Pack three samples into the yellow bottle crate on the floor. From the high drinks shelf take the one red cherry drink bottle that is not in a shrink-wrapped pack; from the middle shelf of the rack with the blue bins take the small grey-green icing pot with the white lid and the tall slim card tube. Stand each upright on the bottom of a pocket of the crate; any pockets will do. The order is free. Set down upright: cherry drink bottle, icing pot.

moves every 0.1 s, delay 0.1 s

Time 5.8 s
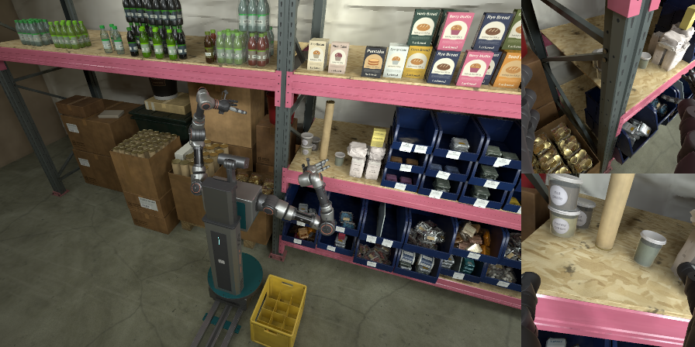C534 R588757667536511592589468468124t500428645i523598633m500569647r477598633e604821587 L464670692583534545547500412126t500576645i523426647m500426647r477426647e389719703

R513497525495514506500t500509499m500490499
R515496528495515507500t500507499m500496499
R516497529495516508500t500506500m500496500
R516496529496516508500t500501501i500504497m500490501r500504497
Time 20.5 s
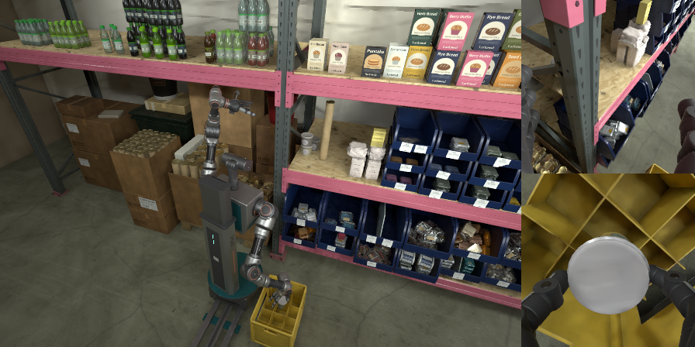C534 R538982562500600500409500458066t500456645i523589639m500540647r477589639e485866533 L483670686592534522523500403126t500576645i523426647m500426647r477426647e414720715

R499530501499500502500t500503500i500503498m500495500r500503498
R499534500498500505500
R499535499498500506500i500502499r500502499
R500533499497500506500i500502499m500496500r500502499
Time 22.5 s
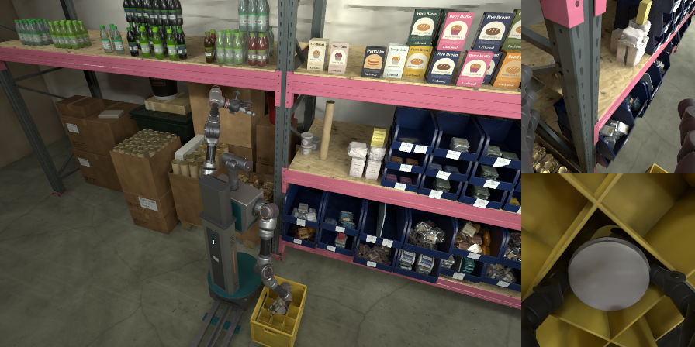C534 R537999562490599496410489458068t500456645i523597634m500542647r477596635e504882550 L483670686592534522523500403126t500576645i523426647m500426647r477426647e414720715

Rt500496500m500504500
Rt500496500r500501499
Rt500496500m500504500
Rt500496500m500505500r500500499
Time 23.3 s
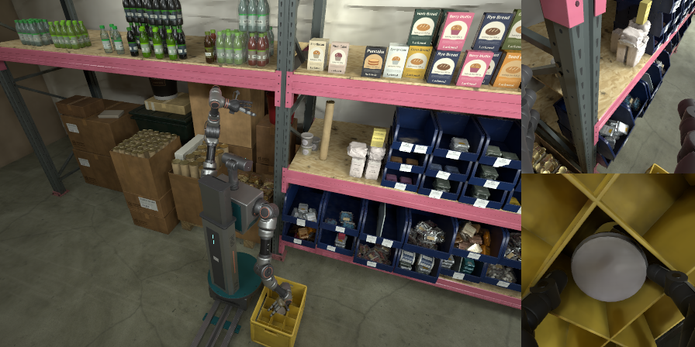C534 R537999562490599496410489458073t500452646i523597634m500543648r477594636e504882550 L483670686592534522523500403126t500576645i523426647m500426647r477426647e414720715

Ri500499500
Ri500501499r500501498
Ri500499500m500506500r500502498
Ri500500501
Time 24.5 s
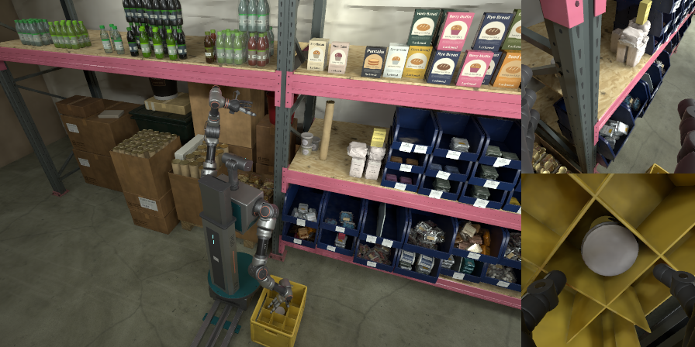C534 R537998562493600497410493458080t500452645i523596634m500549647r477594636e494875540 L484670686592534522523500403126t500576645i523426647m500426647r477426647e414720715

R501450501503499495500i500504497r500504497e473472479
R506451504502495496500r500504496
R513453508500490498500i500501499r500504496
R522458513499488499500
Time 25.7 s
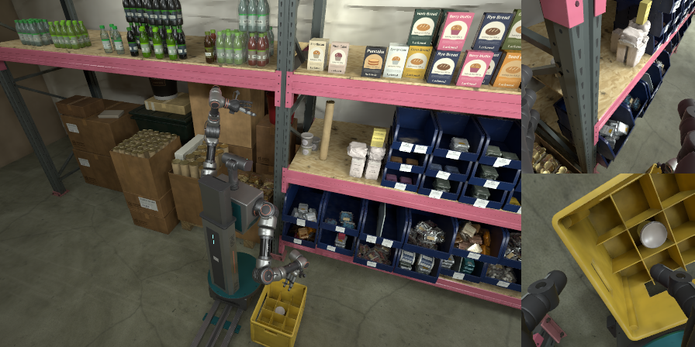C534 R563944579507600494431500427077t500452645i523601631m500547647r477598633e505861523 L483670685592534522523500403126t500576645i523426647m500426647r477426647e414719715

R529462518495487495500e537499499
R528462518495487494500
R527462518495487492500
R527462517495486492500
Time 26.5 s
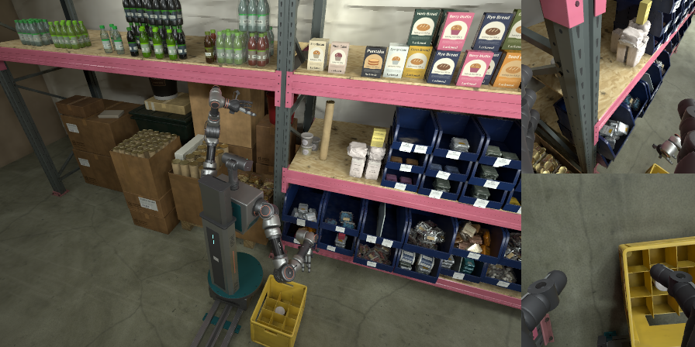C534 R587912593531594488463500407077t500452645i523601631m500547647r477598633e536857524 L484670686592534522523500403126t500576645i523426647m500426647r477426647e414719715

R503497502
hold
hold
hold
R500498500 L500497500
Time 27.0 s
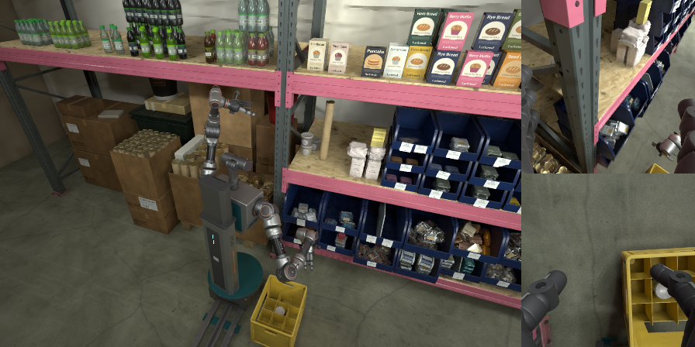C534 R589910595534593488466500406077t500452645i523601631m500547647r477598633e538856524 L483670686592534522523500403126t500576645i523426647m500426647r477426647e414719715

R500493500e498496501 L500493500e500493500
R500488500e497489501 L500489500e500488501
R500484500e499483501 L500484500e500483502
R500480500e500480500 L500480500e500480500
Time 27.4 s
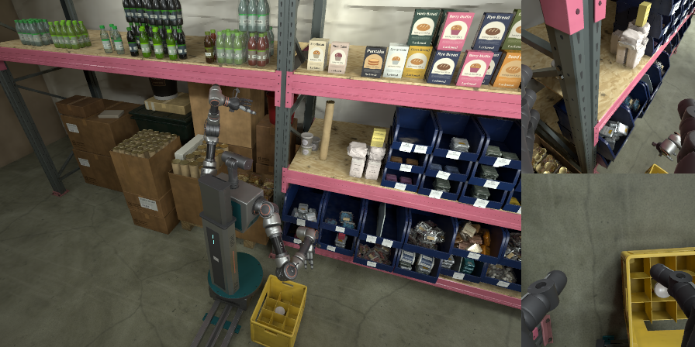C534 R589906595534593488466500406077t500452645i523601631m500547647r477598633e538854524 L484666686592534522523500403126t500576645i523426647m500426647r477426647e414717715

R500476500e501478500 L500476500e500477497
R499474499e502478499 L500474500e500477495
R499477499e501479500 L500477500e500479497
R500481500e500481501 L500481500e500481501
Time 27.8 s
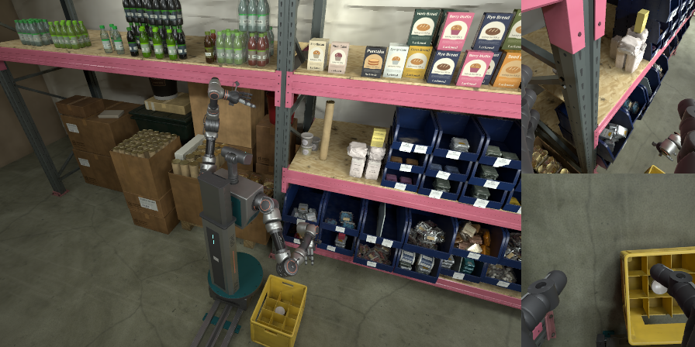C534 R589895594534593488466500406077t500452645i523601631m500547647r477598633e538845524 L483655686592534521523500403126t500576645i523426647m500426647r477426647e414707714

R501482501e500481501 L500481500e500481501
R500480500e500480500 L500480500e500480500
R500481500e500480500 L500481499e500480501
R500480500e500480500 L500480499e500480501
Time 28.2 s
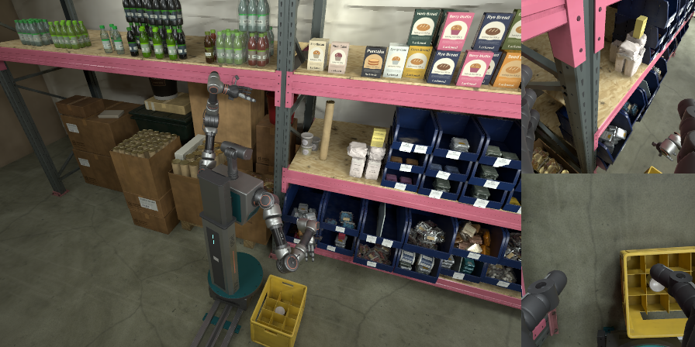C534 R589886594534593488466500406077t500452645i523601631m500547647r477598633e538836524 L483646686592534522523500403126t500576645i523426647m500426647r477426647e414698714

R500479500e500480500 L500479501e500479500
R500480500e500480500 L500480501e500480500
R500481500e500480500 L500481500e500481501
R500480500e500480500 L500480500e500480500
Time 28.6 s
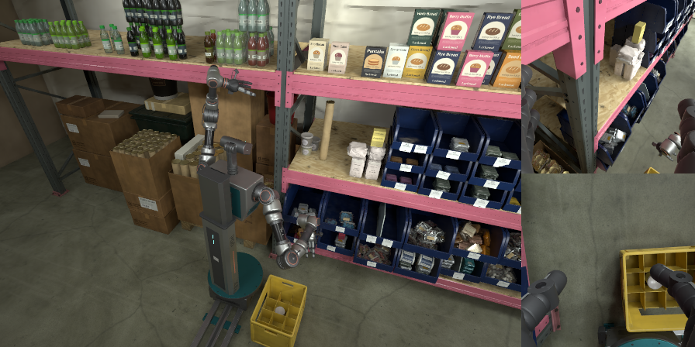C534 R589878595534593488466500406077t500452645i523601631m500547647r477598633e538827524 L483637686592534522523500403126t500576645i523426647m500426647r477426647e414689714

R500480500e500480500 L500480500e500480501
R500480500e500480500 L500480500e500480501
R500480500e500480500 L500480500e500480500
R500480500e500480500 L500480500e500480500
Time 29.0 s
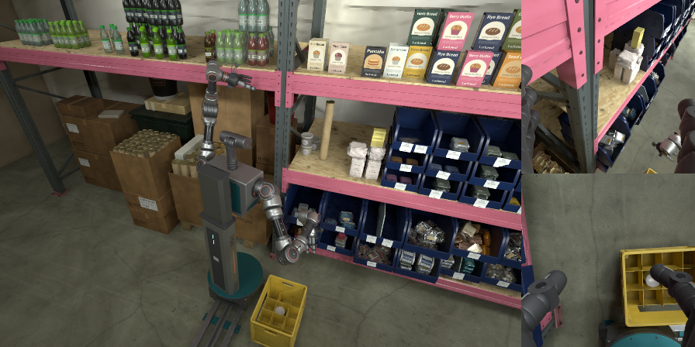C534 R589869595534593488466500406077t500452645i523601631m500547647r477598633e538818524 L483629686592534522523500403126t500576645i523426647m500426647r477426647e414681714

R500480500e500480500 L500480500e500480500
R500481500e500480500 L500481500e500480501
R500480500e500480500 L500480500e500480500
R500480500e500480500 L500480500e500480500
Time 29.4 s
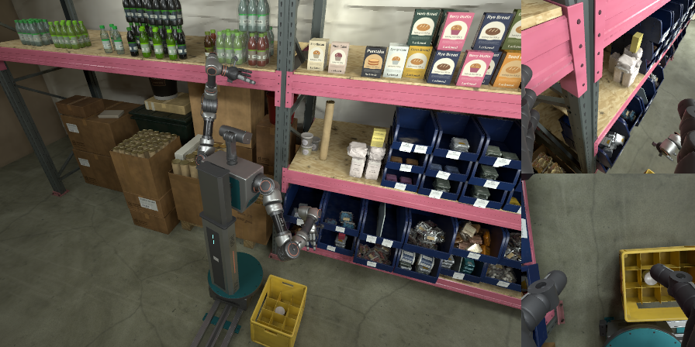C534 R589860595534593488466500406077t500452645i523601631m500547647r477598633e538809524 L483620686592534522523500403126t500576645i523426647m500426647r477426647e414672714

R500480500e500480500 L500480500e500480500
R500482500e500481500 L500482500e500481502
R500486500e499482501 L500486500e500483505
R500491500e498487501 L500491500e500488505
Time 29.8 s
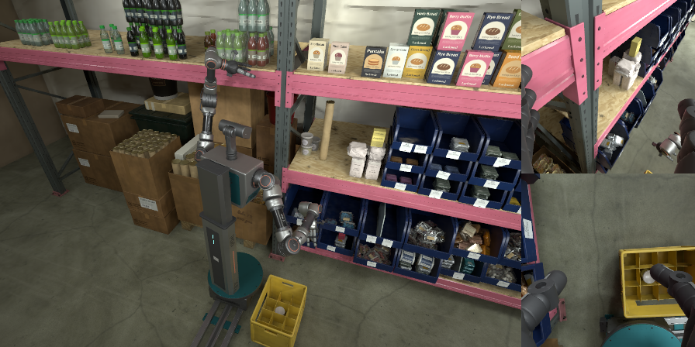C534 R589852595534593488466500406077t500452645i523601631m500547647r477598633e538801524 L483612685592534522523500403126t500576645i523426647m500426647r477426647e414663714

R500496500e499494500 Le500494502
hold
hold
hold
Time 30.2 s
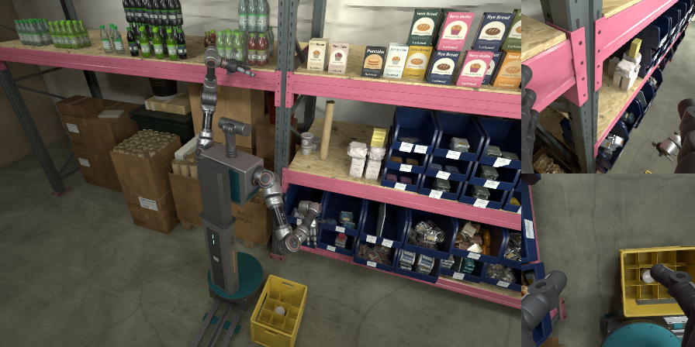C534 R589850595534593488466500406077t500452645i523601631m500547647r477598633e538797524 L483610686592534522523500403126t500576645i523426647m500426647r477426647e414660716

L500499500
hold
R500497500 L500497500
R500494500e500494500 L500494500e500494500
R500489500e500488501 L500489499e500488501
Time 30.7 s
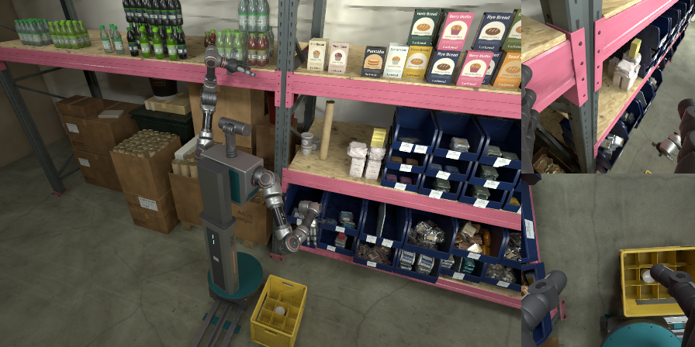C534 R589850595534593488466500406077t500452645i523601631m500547647r477598633e538797524 L483610686592534522523500403126t500576645i523426647m500426647r477426647e414660715

R500485500e500484501 L500484500e500484501
R500481500e500481500 L500481500e500481499
R500476500e501479500 L500477500e500478497
R500474500e502478500 L500474500e500477496
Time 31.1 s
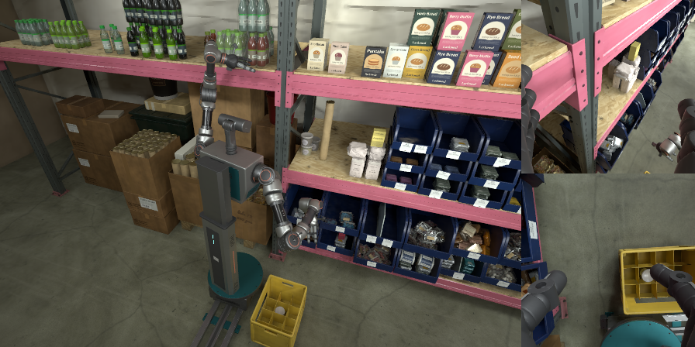C534 R589843595534593488466500406077t500452645i523601631m500547647r477598633e538791524 L483603686592534522523500403126t500576645i523426647m500426647r477426647e414653715

R500477500e501479500 L500477500e500478498
R500480500e500480500 L500480500e500480500
R500480500e500480500 L500480500e500480500
R500479500e500480500 L500479500e500480500
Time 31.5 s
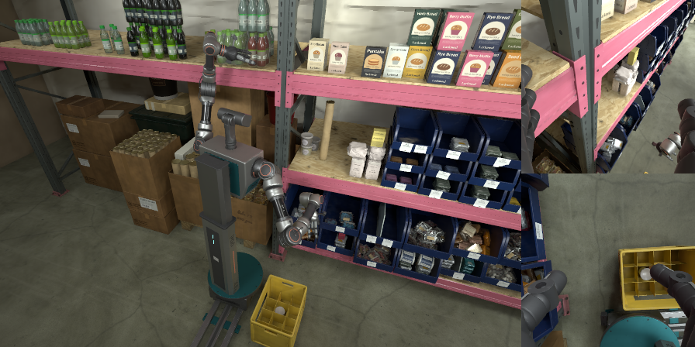C534 R589833595534593488466500406077t500452645i523601631m500547647r477598633e538781524 L483593685592534522523500403126t500576645i523426647m500426647r477426647e414644714

R500480500e500480500 L500480500e500480501
R500480500e500480500 L500480500e500480501
R500481500e500480500 L500481500e500480501
R500480500e500480500 L500480500e500480500
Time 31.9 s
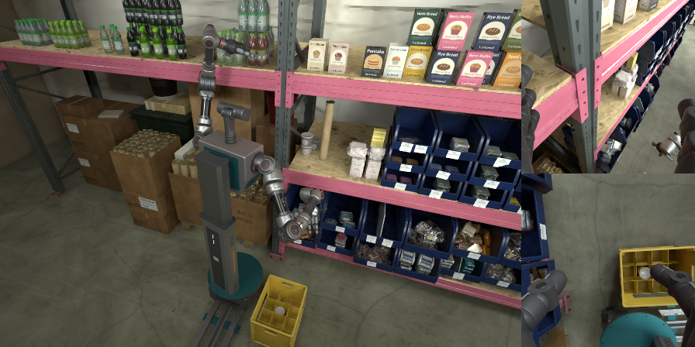C534 R589824595534593488466500406077t500452645i523601631m500547647r477598633e538772524 L483584686592534522523500403126t500576645i523426647m500426647r477426647e414635714

R500480500e500480500 L500480500e500480500
R500479500e501480500 L500479500e500479500
R500480500e500480500 L500480500e500480501
R500480500e500480500 L500480500e500480501
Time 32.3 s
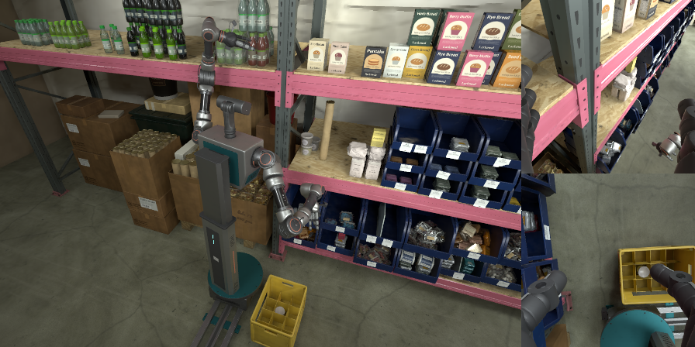C534 R589815595534593488466500406077t500452645i523601631m500547647r477598633e538763524 L483575686592534522523500403126t500576645i523426647m500426647r477426647e414626714

R500480500e500480500 L500480500e500480500
R500480500e500480500 L500480500e500480500
R500481500e500480500 L500481500e500480501
R500480500e500480500 L500480500e500480501
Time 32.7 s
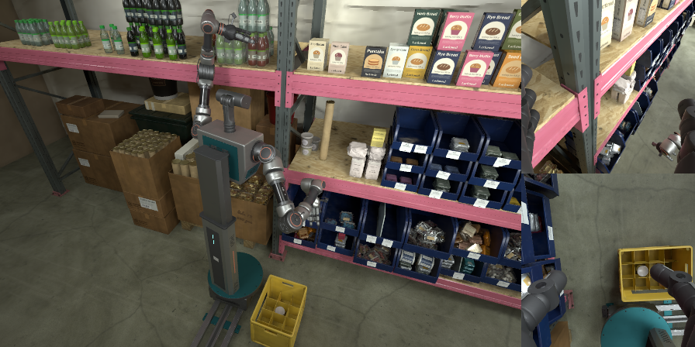C534 R589806595534593488466500406077t500452645i523601631m500547647r477598633e538755524 L483566686592534522523500403126t500576645i523426647m500426647r477426647e414617714

R500479500e500479500 L500479500e500479500
R500480500e500479500 L500479500e500479500
R500480500e500479500 L500480500e500479500
R500481500e500480500 L500482500e500481502
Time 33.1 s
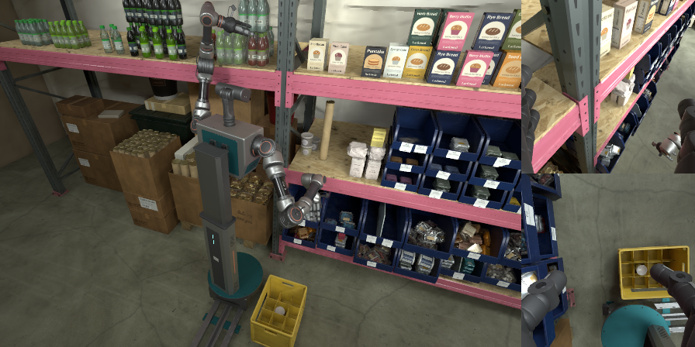C534 R589797595534593488466500406077t500452645i523601631m500547647r477598633e538746524 L483557685592534522523500403126t500576645i523426647m500426647r477426647e414608714

R500485500e498481501 L500485500e500483505
R500491500e498487501 L500490501e500488504
R500495500e499494500 L500495501e499494502
R500498500
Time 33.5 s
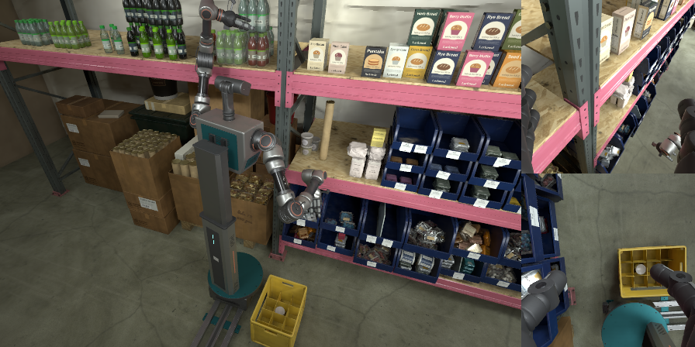C534 R589791595534593488466500406077t500452645i523601631m500547647r477598633e538738524 L483551685592534522523500403126t500576645i523426647m500426647r477426647e414601715

hold
hold
hold
B500500507
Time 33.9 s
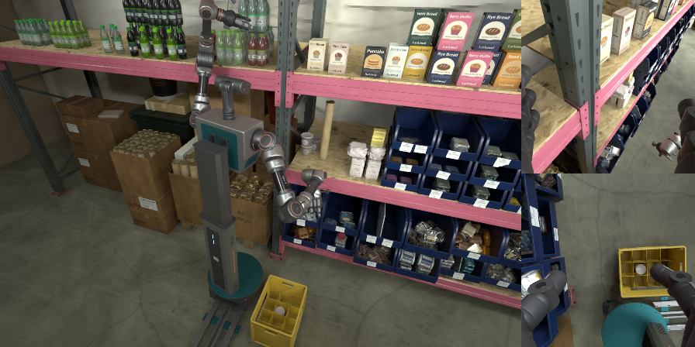C534 R589791595534593488466500406077t500452645i523601631m500547647r477598633e537738524 L483550686592534522523500403126t500576645i523426647m500426647r477426647e413600715

L500500500 B500500523
B500500540
B500500549
B500500548
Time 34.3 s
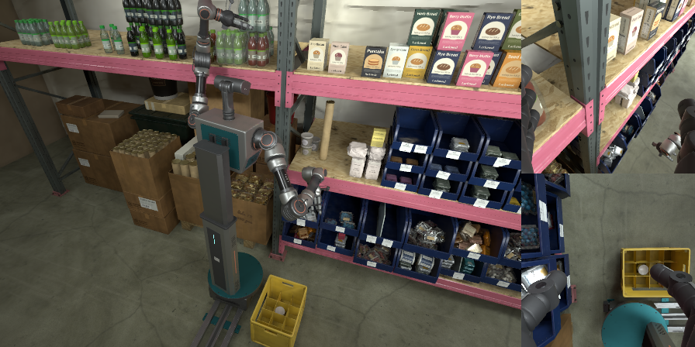C534 R590791603534593490472500404077t500452645i523601631m500547647r477598633e543738530 L479550687590534527529500404126t500576645i523426647m500426647r477426647e407600713

B500500537
B500500519
hold
hold
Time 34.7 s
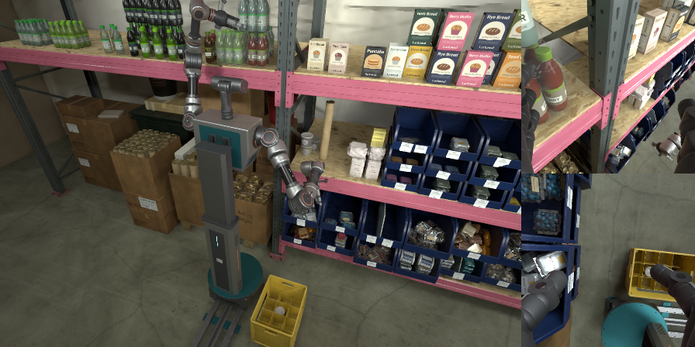C534 R590790620536593494483500401077t500452645i523601631m500547647r477598633e552738541 L470550691587534537540500408126t500576645i523426647m500426647r477426647e397600708

hold
hold
hold
hold
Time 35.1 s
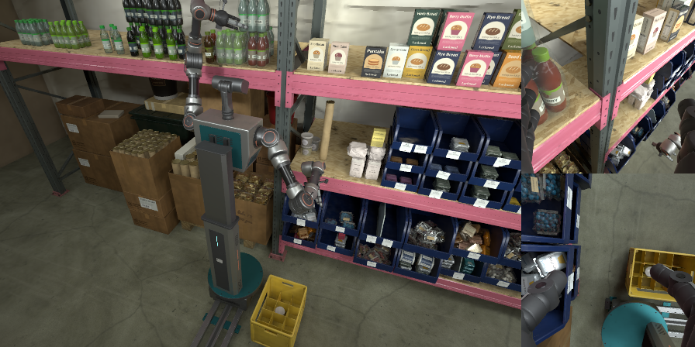C534 R591791619535593494483500401077t500452645i523601631m500547647r477598633e552738541 L471550690587534537539500408126t500576645i523426647m500426647r477426647e397600708

hold
hold
R501496506500497500500t500497500m500502499
R502490514500494500500
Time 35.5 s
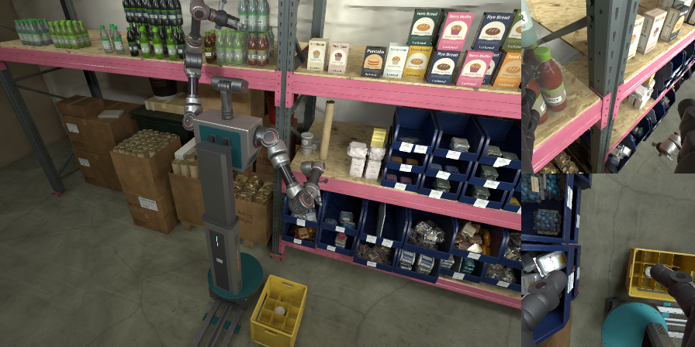C534 R591790619535593494483500401077t500452645i523601631m500547647r477598633e552738541 L471550691587534537539500408126t500576645i523426647m500426647r477426647e397600708

R503483523500490500500e533488511
R504477530500487500500m500501500e546480515
R506472536500484500500e554472521
R506469540500482499500e551474527
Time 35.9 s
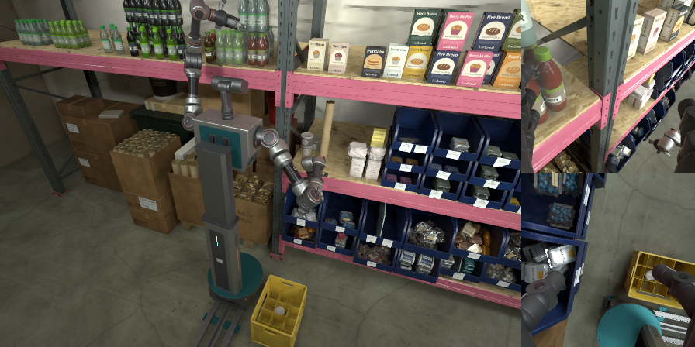C534 R592783628536593499497500400081t500450645i523601631m500548646r477598633e565733546 L471550690587534537539500408126t500576645i523426647m500426647r477426647e397600708

R507466541500482498500
R507465541501482497500
R506464539502482496500
R506464538502482495500
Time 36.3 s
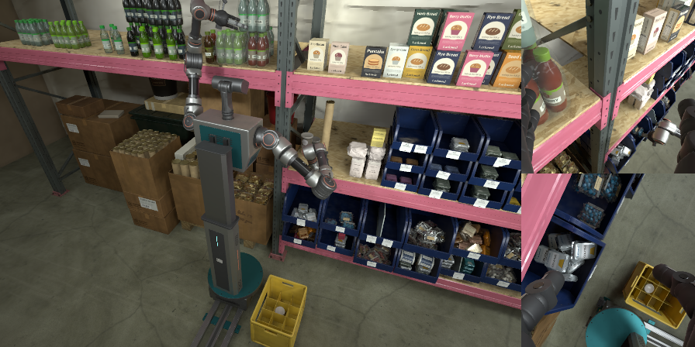C534 R594769646538592509524500403082t500449645i523601631m500549646r477598633e584724559 L471550691587534537539500408126t500576645i523426647m500426647r477426647e397600708

R507463538502482495500e522485526
R508463538503482494500e518487524
R508463537505483494500e515488521
R508462536505483493500e513490519
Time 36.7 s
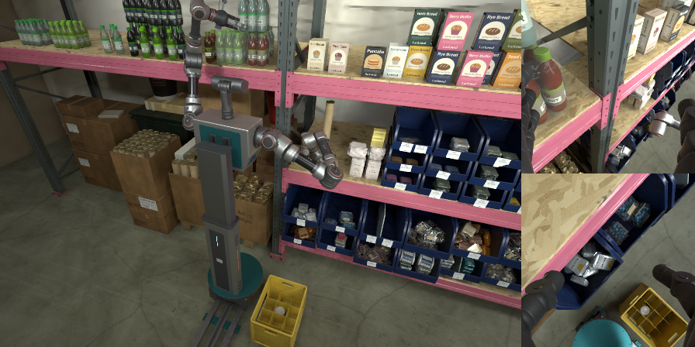C534 R597753663542588523549499413082t500449645i523601631m500549646r477598633e594716571 L471550690587534537539500408126t500576645i523426647m500426647r477426647e397600708

R509461535506483492500e510492518
R508461534507484493500
R508460534508485493500
R509460534509485492500
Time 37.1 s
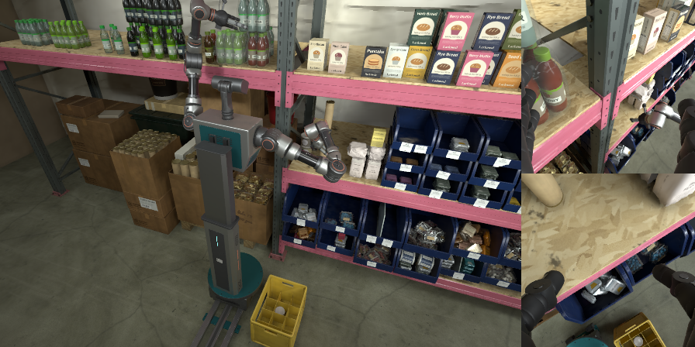C534 R601736679543581540569500428082t500449645i523601631m500549646r477598633e599713579 L471550691587534537539500408126t500576645i523426647m500426647r477426647e397600708

R510460533510485492500
R510460532511486492500
R510459532512487493500e502504513
R510459531513487493500e500507515
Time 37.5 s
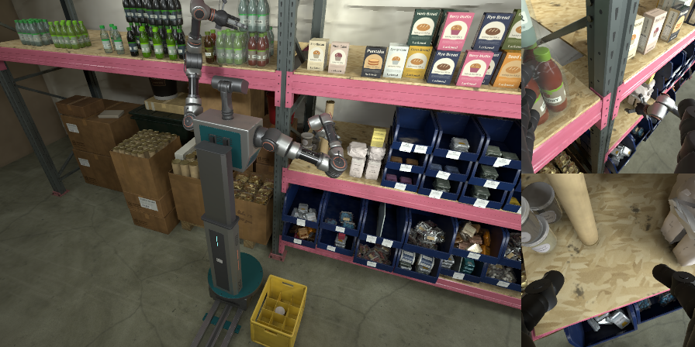C534 R604718694540569560583500445082t500449645i523601631m500549646r477598633e601711586 L471550691587534537539500408126t500576645i523426647m500426647r477426647e397600708

R510459531513488493500e501506515
R511460530514489493500
R510463527514491494500
R509468523512492495500
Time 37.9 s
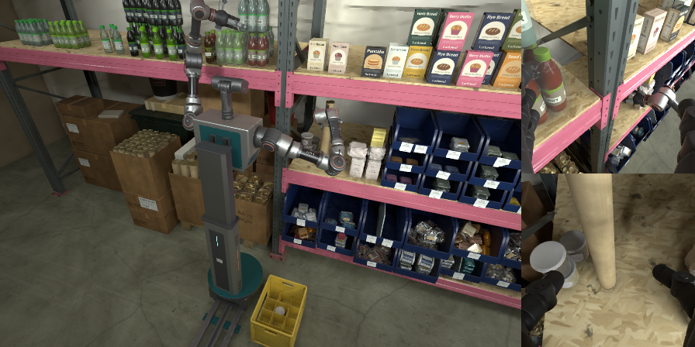C534 R609699708533552579592500461082t500449645i523601631m500549646r477598633e602713593 L471550691587534537539500408126t500576645i523426647m500426647r477426647e397600708

R507476517510494497500
R505484511507496498500
R502492506
R500498502
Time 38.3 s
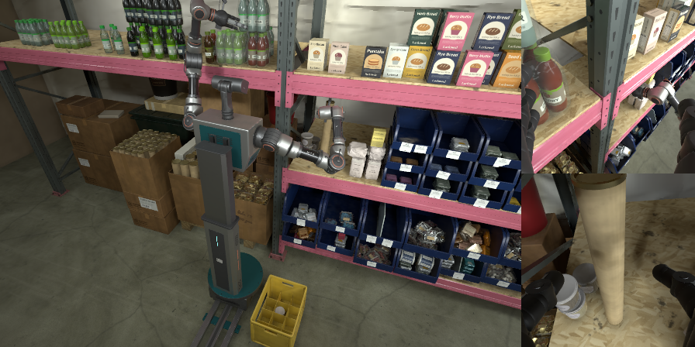C534 R611688717528539588595500470082t500449645i523601631m500549646r477598633e602714598 L471550691587534537539500408126t500576645i523426647m500426647r477426647e397600708

R500500500501500500500
hold
hold
R502500507501500499500
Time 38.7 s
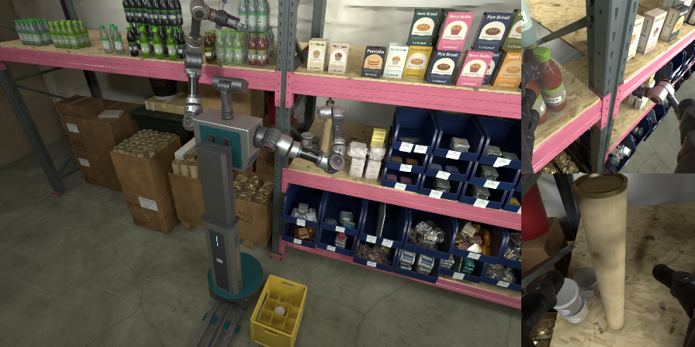C534 R612687717527538589596500471082t500449645i523601631m500549646r477598633e602714599 L471550691587534537539500408126t500576645i523426647m500426647r477426647e397600708

R504500516502500499500
R507501525503500499500
R509503532504500499500
R510506532e495511529
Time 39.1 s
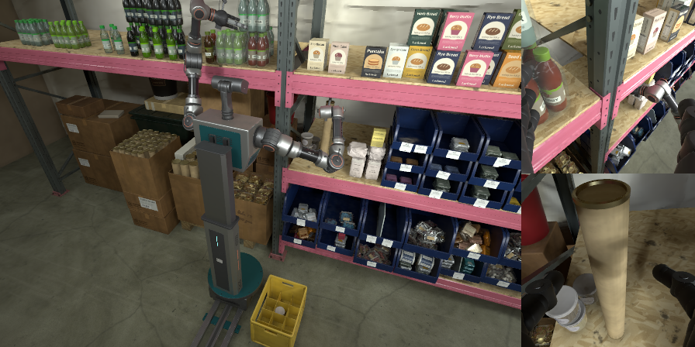C534 R613687723527535590596500471082t500449645i523601631m500549646r477598633e601716604 L471550690587534537539500408126t500576645i523426647m500426647r477426647e397600708

R509507527
R507507521
R505505515t500503500i500502498m500497500
R504504512t500504500i500501499m500495500r500504496
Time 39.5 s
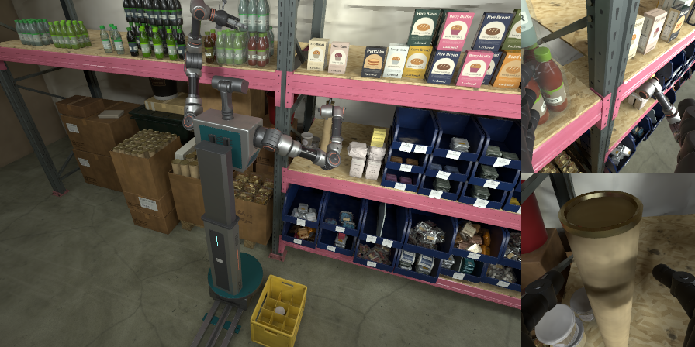C534 R617690736528533590596500471082t500449645i523601631m500549646r477598633e599719615 L471550691587534537539500408126t500576645i523426647m500426647r477426647e397600708

R503503510t500503500i500502498m500498500r500505496
R501503506t500503500i500502498m500495500
Rt500507500i500499500m500489500r500502498
Rt500499500i500502498m500498500r500503497
